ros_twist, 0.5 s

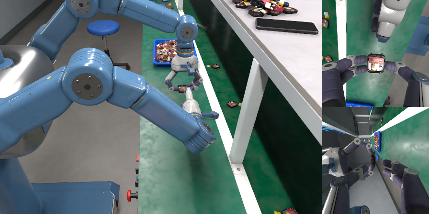R 623 49 937, 0 98 -19, 2 -19 -98, 33, tips 0 -26 146, 12 25 147, -12 25 147. L 620 122 927, 0 -1 -100, -99 -14 0, 33, tips 0 27 129, 12 -24 131, -12 -24 131. Camera 502 -649 1448, 4 79 -61, 100 -5 0

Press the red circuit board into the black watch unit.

right_twist: {linear: {x: -0.003, y: 0.007, z: 0.000}, angular: {x: 0.01, y: 0.04, z: 0.00}}
right_gripper: {position: 0.034}
right_thumb: {thumb_x: 0.000, thumb_y: 0.000, thumb_z: 0.000}
right_index: {index_x: 0.000, index_y: 0.000, index_z: 0.000}
right_middle: {middle_x: 0.000, middle_y: 0.000, middle_z: 0.000}
left_twist: {linear: {x: 0.001, y: -0.011, z: 0.001}, angular: {x: 0.01, y: 0.00, z: -0.07}}
left_gripper: {position: 0.018}
left_thumb: {thumb_x: 0.000, thumb_y: 0.000, thumb_z: 0.000}
left_index: {index_x: 0.000, index_y: 0.000, index_z: 0.000}
left_middle: {middle_x: 0.000, middle_y: 0.000, middle_z: 0.000}
